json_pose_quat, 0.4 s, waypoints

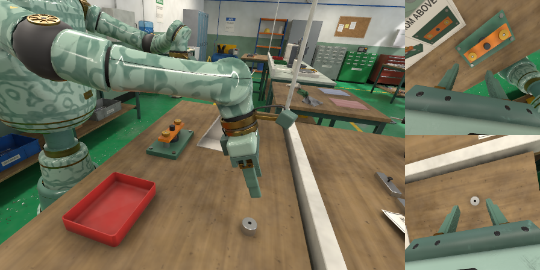R 666 -411 151, 36 -12 -92, -30 -95 1, 58. L 471 52 200, 0 0 -100, -92 -40 0, 58. Base. Camera 523 -742 425, 6 89 -46, 100 -4 6
{"right": {"position": [0.666, -0.411, 0.151], "rotation": [0.033, 0.970, -0.148, 0.191], "gripper": 0.058}, "left": {"position": [0.471, 0.052, 0.200], "rotation": [0.001, 0.837, -0.547, 0.001], "gripper": 0.058}, "base": [0.000, 0.000, 0.000]}

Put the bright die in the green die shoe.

{"right": {"position": [0.665, -0.411, 0.078], "rotation": [0.034, 0.970, -0.148, 0.191]}, "left": {"position": [0.471, 0.053, 0.127], "rotation": [0.002, 0.837, -0.547, 0.002]}}
